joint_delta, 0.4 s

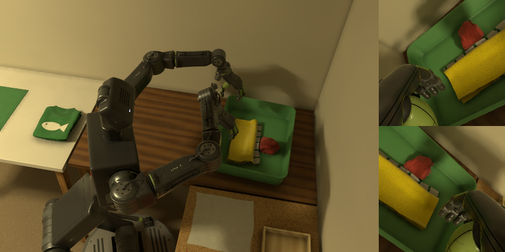R joints 98 -11 -87 69 67 -100 101, 495 133 963, -11 6 -99, 91 -40 -13, 59, tips 15 9 125, 21 84 125, 4 84 125, -13 85 122, -28 87 109. L joints 97 52 -89 70 95 -69 -7, 595 345 961, -13 6 -99, -90 42 14, 60, tips 15 -9 124, 21 -84 125, 4 -84 125, -12 -85 122, -27 -86 109. Torso joints 350. Base. Camera 53 -989 2248, 17 67 -72, 97 -23 2

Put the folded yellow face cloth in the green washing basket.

R500499500497499501498500t500500500i500500500m500500500r500500500l500500500 L499498500498499501500500t500500500i500500500m500500500r500500500l500500500 B500500500
